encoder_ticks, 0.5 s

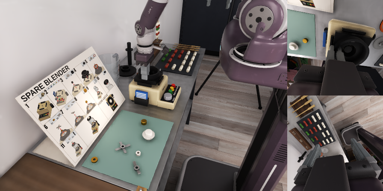R joints 63 10 13 118 0 39 42, 208 -475 370, 0 -1 -100, -97 25 0, 94. L joints -25 38 53 57 0 33 24, 446 7 145, -1 1 -100, -2 -100 -1, 10. Torso joints 830. Base. Camera 156 784 632, 29 -76 -58, -93 -35 -1
2762,2161,2196,3389,2049,2489,2522,94,1761,2480,2653,2696,2046,2419,2326,10,830,0,0,2048

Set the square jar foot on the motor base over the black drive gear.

2762,2162,2196,3389,2048,2488,2522,94,1762,2502,2651,2683,2049,2411,2323,0,830,0,0,2048
